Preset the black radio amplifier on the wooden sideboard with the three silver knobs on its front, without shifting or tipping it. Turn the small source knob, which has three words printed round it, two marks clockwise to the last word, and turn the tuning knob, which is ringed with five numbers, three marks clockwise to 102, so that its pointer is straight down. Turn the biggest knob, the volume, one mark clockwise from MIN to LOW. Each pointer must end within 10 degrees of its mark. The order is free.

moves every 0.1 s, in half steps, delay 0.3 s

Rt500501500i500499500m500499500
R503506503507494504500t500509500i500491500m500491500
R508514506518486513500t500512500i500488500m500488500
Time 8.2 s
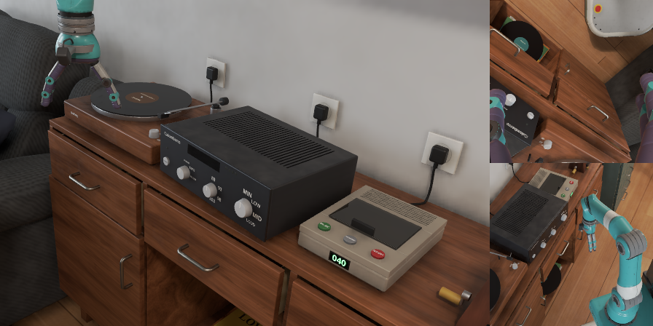C526 R433581472500600500400500495106t500437622i510562623m490562623e370510460

R516528510535476519500t500511499i500489499m500489499
R521540513552466519500t500508499i500490499m500490499
R523548514571462514500t500507500i500489500m500489500
R523554517585464509500t500506500i500488500m500488500
R523558517593472498500t500506500i500488500m500488500
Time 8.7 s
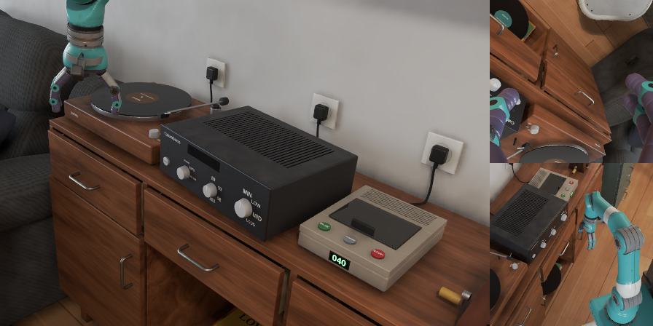C526 R435585474489598518402493481086t500449622i510550623m490550623e377511459

R523562517599484486500t500507500i500488500m500488500
R520562517598502474500t500508500i500489500m500489500
R518562518593518466500t500508500i500495500m500495500
R517562520584536459500t500509500i500496500m500496500
R517564523569552454500t500509500
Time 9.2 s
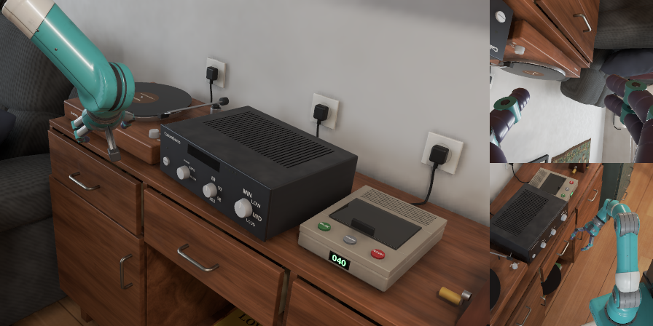C526 R441599480478557579411522460060t500458622i510533623m490533623e401524448

R515566524547562445500t500501500
R517566528520570441500t500509498i500491498m500491498
R518564530492568438500t500503500i500499500m500499500
R520560531465562436500t500510498i500494499m500494499
R520554531447552435500t500500501i500503501m500503501
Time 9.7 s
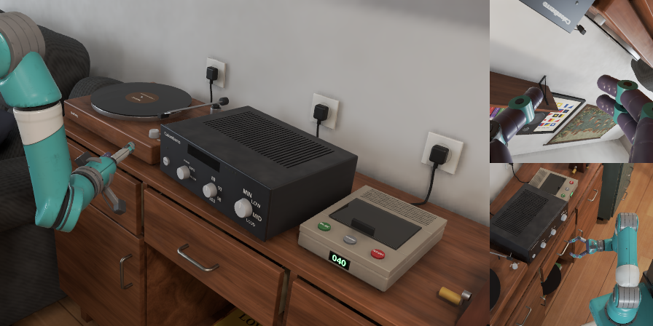C526 R447615486528499596430569521045t500468622i510527623m490528623e418549436

R521546533434542436500
R524538533427534435500
R524532533424526435500i500502500m500502500
R524526530428522442500t500499500
R523516528439518450500
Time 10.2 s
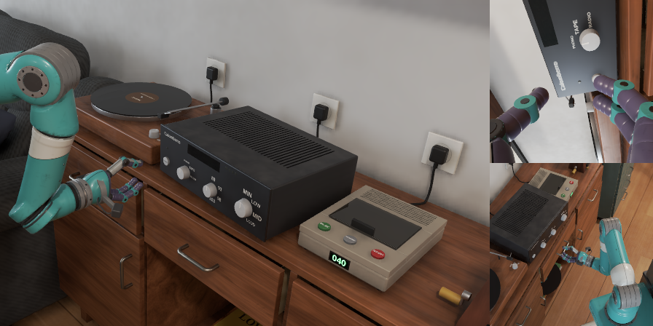C526 R455629493569503572492600504038t500473622i510525623m490525623e427563449

R517508523455512463500
R511504517469508474500
R506500509483506486500
R501498504493502493500
hold
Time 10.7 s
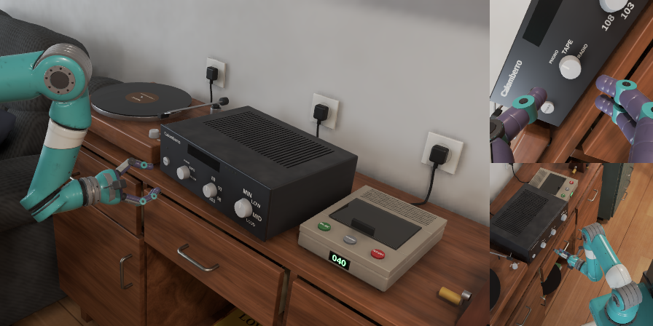C526 R461635499582504558531581450040t500472622i510527623m490527623e428567468

hold
R501500501499500499500
R510504510490500490500
R517508520479498482500
R525510528469498474500
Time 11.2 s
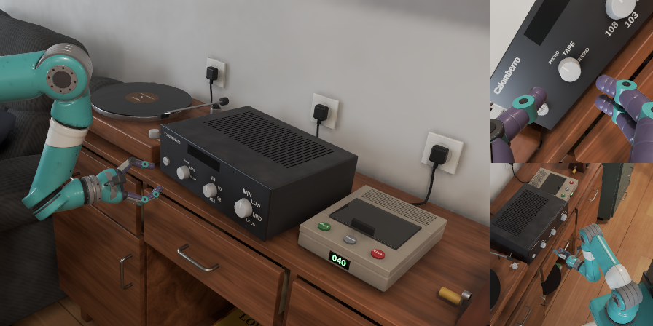C526 R461634500583503556534576445040t500472622i510527623m490527623e427568471

R532508533463498469500
R535506535462500464500
R535504533463500466500
R531502528470500473500
R525500523480500483500t500505500i500496500m500496500
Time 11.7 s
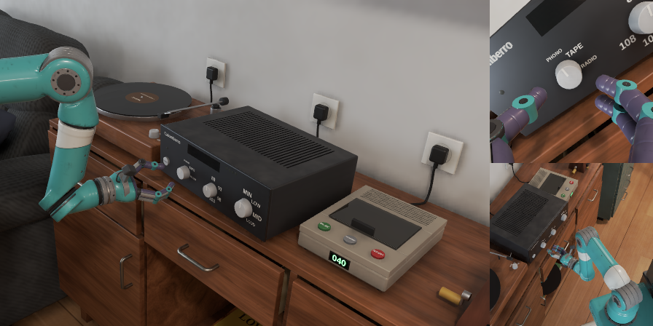C526 R468636506582499557549551429040t500472622i510527623m490527623e427571475

R517500517489502491500t500509500i500492500m500492500
R510500510t500505499i500497500m500497500
R504500504500500500500t500503500i500498500m500498500
Rt500505500i500495500m500495500
Ri500495500m500495500
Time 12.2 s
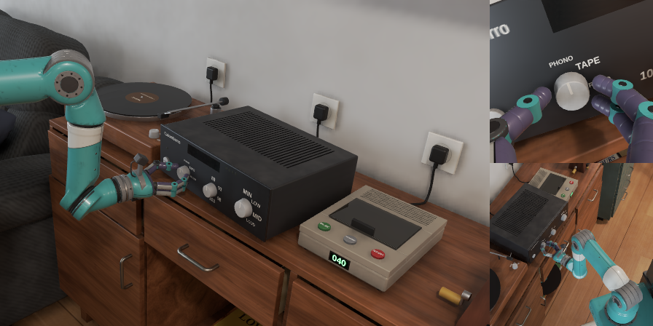C526 R475637513582496557556526421030t500477622i510522623m490522623e426573480

R500500500t500501500i500495500m500495500
Rt500504498i500498499m500498499
Rt500510496i500495498m500494498
R500500500503500503500t500515495i500492497m500491497
R500500500515502516500
R500500500532502530500t500514495i500491497m500490497
R501500499552502547500
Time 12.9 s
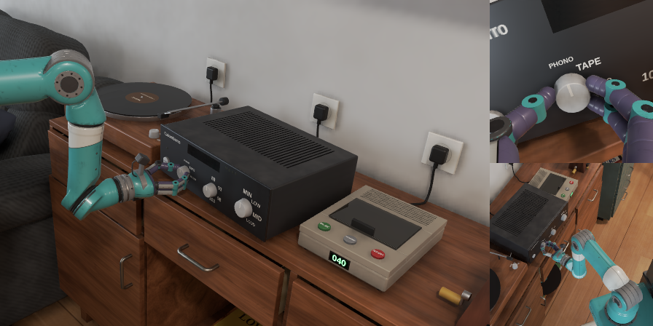C526 R475637513582496557556526421023t500481622i510518623m490519623e426573480

R501500499566500558500
R501500499572500564500
R501500499570500565500
R501500499570500565500
R501500499572500567500
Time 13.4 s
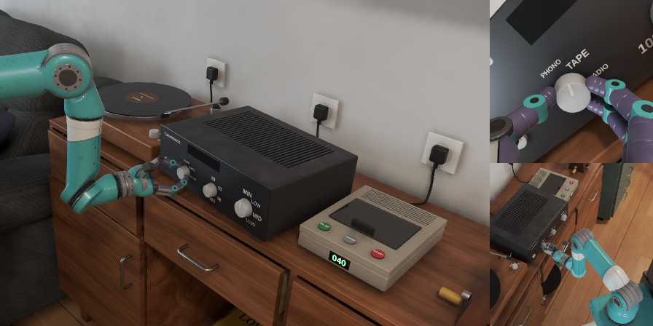C526 R475636513583502556540568439022t500482622i510518623m490518623e425570480

R501500499570500565500
R500500500565500560500
R500502500549502544500
R500502500532500530500
R500500500515500516500
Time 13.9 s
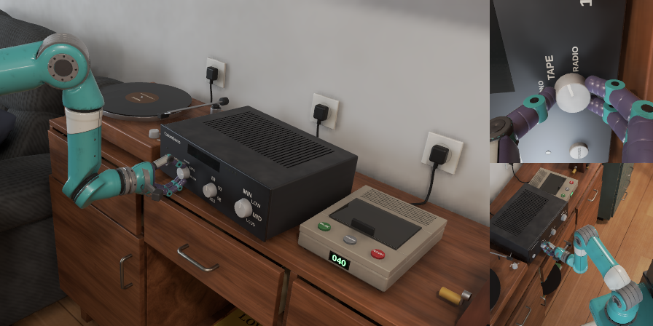C526 R475636513579511561487599499022t500482622i510518623m490518623e425565477

R499500501506500506500
hold
hold
Rt500507498i500495499m500495499
R496502499t500499500i500499500m500499500
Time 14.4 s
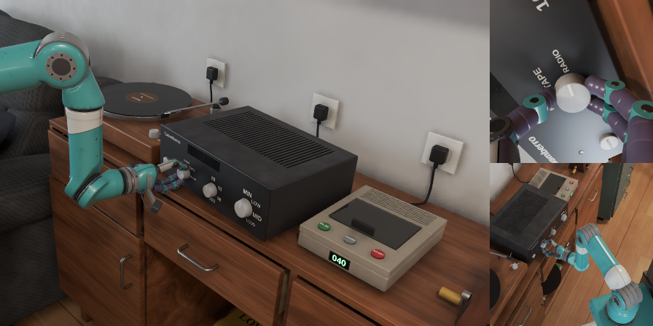C526 R475636513576512564464590525022t500482622i510518623m490518623e425564475

R493500496t500499500i500502500m500502500
R489500491496500496500t500498500i500503500m500503500
R485500484479496479500t500498500i500504500m500505500
R485500479456494459500t500493500i500507500m500507500
R486500472441492443500m500506500
R489502466431492433500i500505500
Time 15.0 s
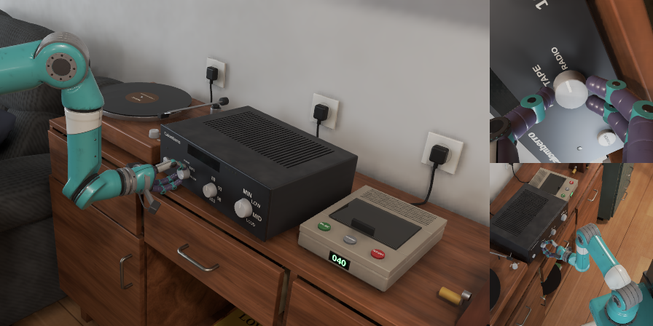C526 R474636512576512564465590524026t500479622i510519623m490519623e425564475

R499502462428492430500
R507500462427492429500
R516500465427494429500m500501500
R521502468427496429500
R526502469424498429500
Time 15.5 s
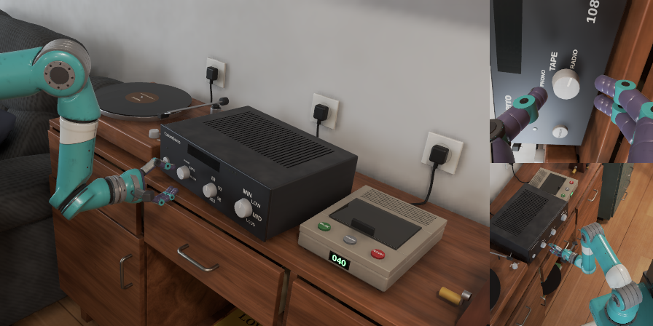C526 R471637504577508563514594470039t500472622i510526623m490526623e427566468

R527500470424498429500
R528500475425498430500
R531500477427500432500
R534502478425502430500
R531502480428504433500
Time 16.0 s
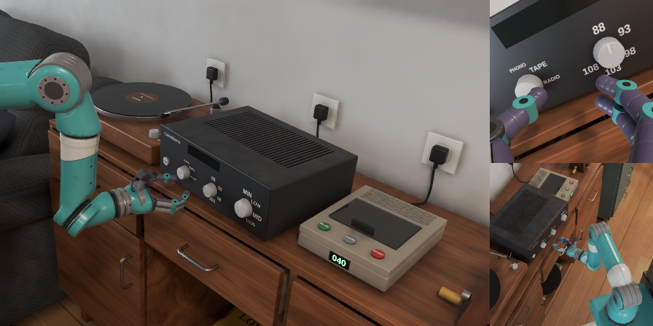C526 R477637495578502562559529425040t500472622i510527623m490527623e429570460

R526500486444504449500
R517500492461504466500
R510500496479502482500
hold
R500500500
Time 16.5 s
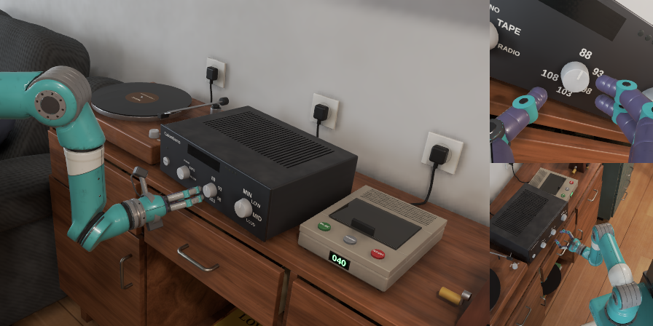C526 R485637490579496562550446433040t500472622i510527623m490527623e430574455

hold
R501500501
R510500510
R517500517
R523500520
R523500520500498500500t500505500i500496500m500496500
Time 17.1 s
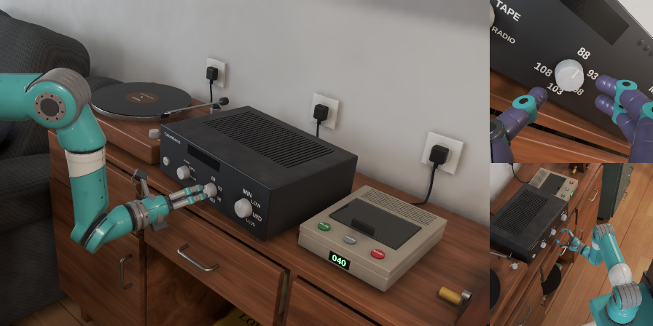C526 R486637489579496561545436438040t500472622i510527623m490527623e430574455

R517500517t500509500i500492500m500492500
R511500511t500505499i500497500m500497500
Rt500503500i500498500m500498500
Rt500504500i500496500m500495500
R500500500m500495500
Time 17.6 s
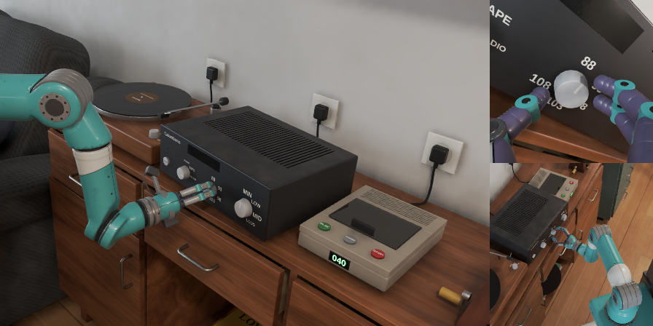C526 R491637494578495562546436438033t500476622i510524623m490524623e430576458

Rt500501500i500496500m500495500
Rt500503499i500499500m500498500
Rt500509497i500496499m500495498
R500500500503500503500t500514495i500492497m500491497
R500500500517500514500t500514495i500491497
R500498500534500531500t500514495i500490497m500490497
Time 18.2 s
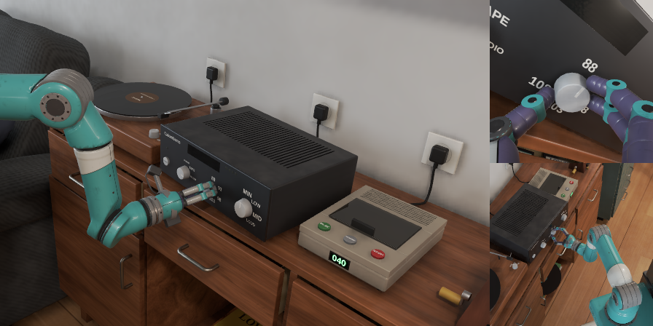C526 R492637494578496562546436438024t500480622i510519623m490519623e430576459

R500498500552500547500
R501498499563500558500
R501498499569500564500
R501498499570500565500
R500498500570500565500
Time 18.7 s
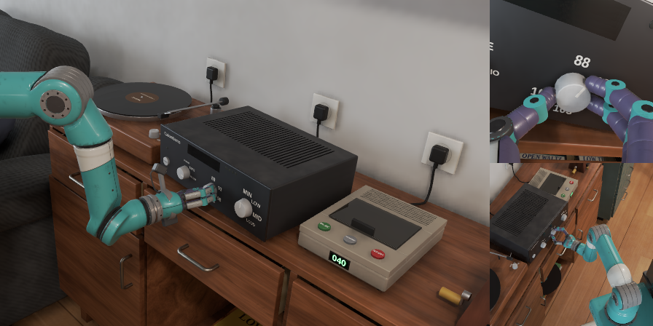C526 R492637494579498561558471424022t500482622i510518623m490518623e430575459

R500500500570500565500
R501500499569500564500
R501500499570502565500
R501500499570502565500
R501500499570500565500
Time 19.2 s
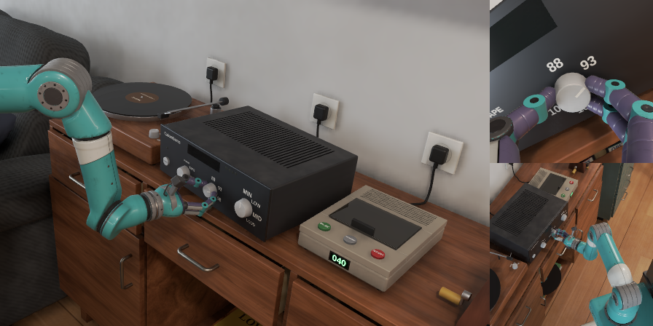C526 R492636494578504562551555433022t500482622i510518623m490518623e429571459

R501500499570500565500
R500500500570500565500
R500502500570500565500
R500502500570500565500
R500502500568500562500
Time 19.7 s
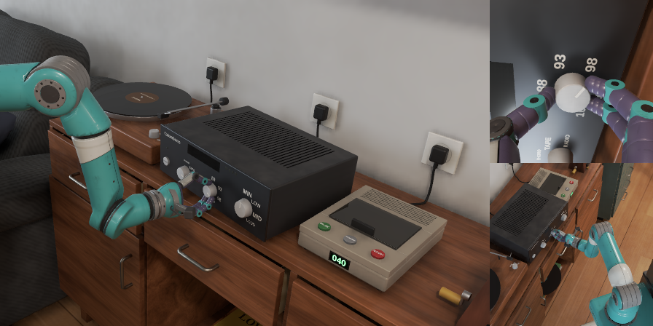C526 R492636494575507566501599488022t500482622i510518623m490518623e429570457

R500502500563500558500
R500502500548500545500
R500500500532500530500
R500500500515500516500
R499500501506500506500
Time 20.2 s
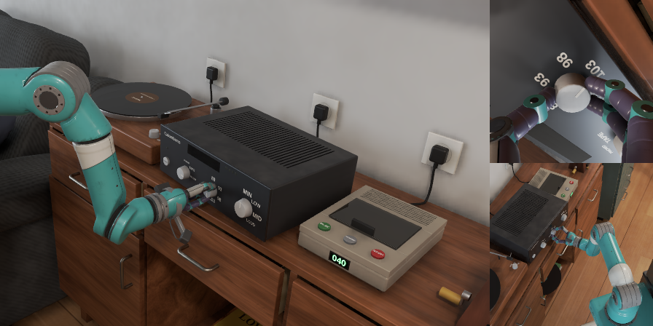C526 R492636494571505570451574545022t500482622i510518623m490518623e429572455

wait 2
Rt500511497i500493498m500493498
R497500500t500504499i500498499m500497499
R493500496t500499500i500501500m500501500
R489500489496500496500
R480498474477500477500t500499499i500502500m500502500
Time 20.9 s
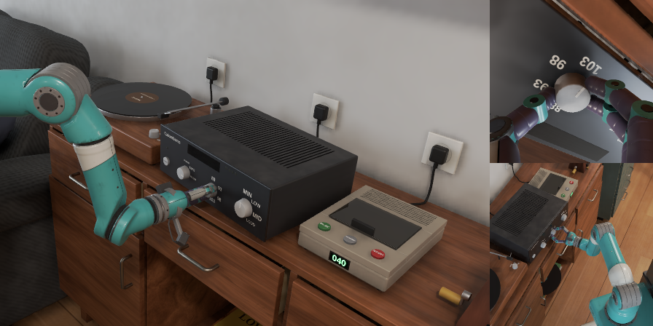C526 R492636494571504570444564553022t500481622i510518623m490518623e429572455

R480496460456500453500t500498499i500503500m500503500
R495494446439498436500t500492500i500508500m500509500
R513492436430498426500t500489500i500511500m500511500
R530492436425500422500
R543494444425502422500t500495500
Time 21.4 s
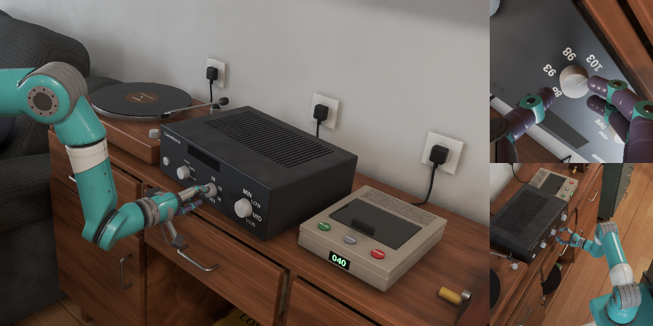C526 R488636487572504570461585536027t500478622i510520623m490520623e429571451

R554496449424502423500m500503500
R557496458428502428500
R547498470442502442500
R533500482462504462500
R517500492479502482500
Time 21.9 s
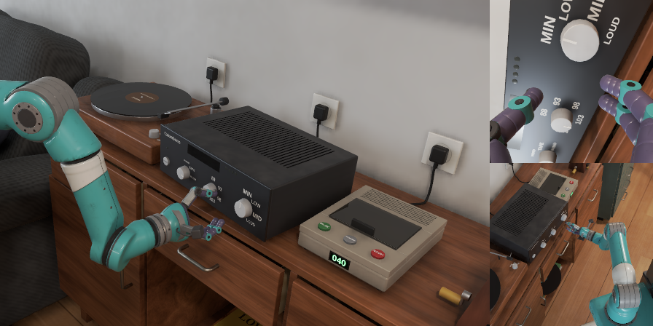C526 R499634472574501568528591469047t500469622i510530623m490530623e428574441

hold
hold
R499500501
R500500503
R508500509
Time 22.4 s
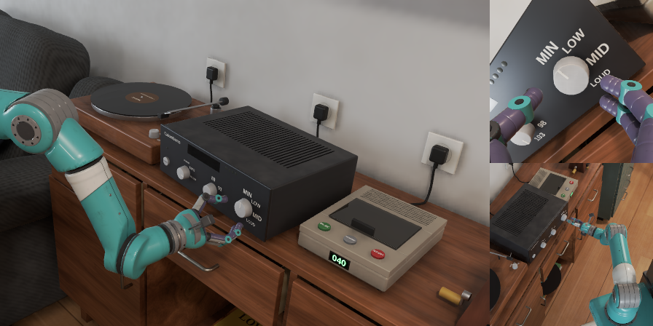C526 R505634468574500567547571447047t500469622i510530623m490531623e428579439

R517500517
R521500521501502499500
R523498520t500504500i500496500m500496500
R518498516t500508500i500493500m500492500
R511500511t500504500i500497500m500497500
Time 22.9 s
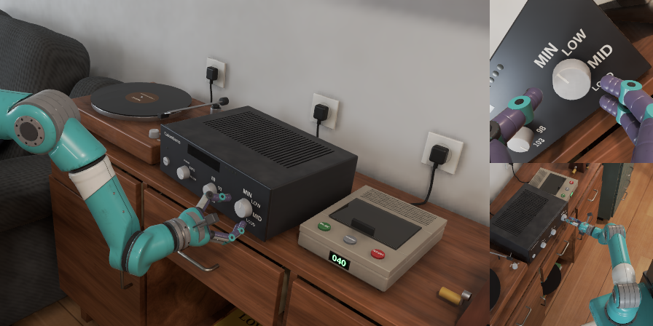C526 R507634471574500567547571448047t500469622i510530623m490531623e428579440

Rt500502500i500498500m500498500
Rt500505500i500496500m500495500
Rm500495500
Ri500496500m500495500
Rt500502500i500499500m500499500
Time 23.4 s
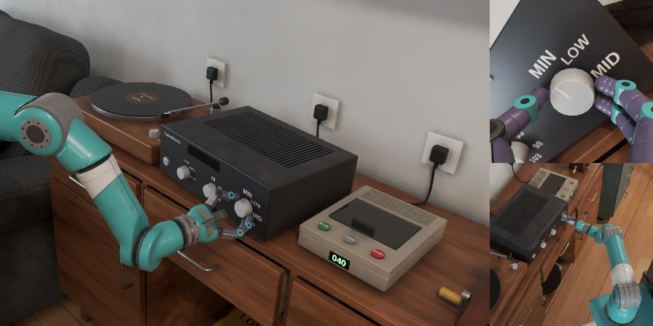C526 R510634474575500566547571447038t500474622i510526623m490526623e429582443

Rt500507498i500496499m500495499
R500500500503500503500t500512496i500492498m500491497
R500500500513500513500t500514496i500490498m500489497
R500500500528500526500t500514496i500489498m500489497
R500500500544500541500
R500500500555500550500m500489497
R500500500558500553500
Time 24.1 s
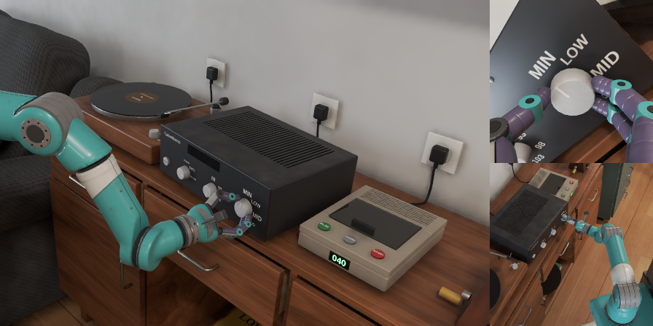C526 R510634474575500566544575450030t500478622i510522623m490522623e429581443

R500500500555500550500
R500500500542500540500
R500500500528500526500
R500500500513500513500
hold
